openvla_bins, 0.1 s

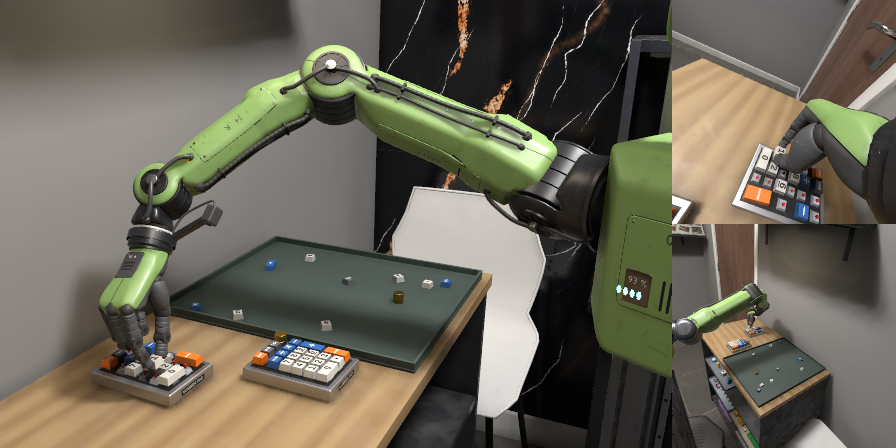R -241 172 892, 19 96 23, -49 29 -82, 3, tips 15 33 124, 16 59 126, 6 44 67, -10 41 59. Base. Camera 500, 1 -95 -31

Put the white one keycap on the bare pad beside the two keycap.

128 128 129 128 128 128 0 128 128 128 128 128 128 128 128 128 128 128 128 128 128 128
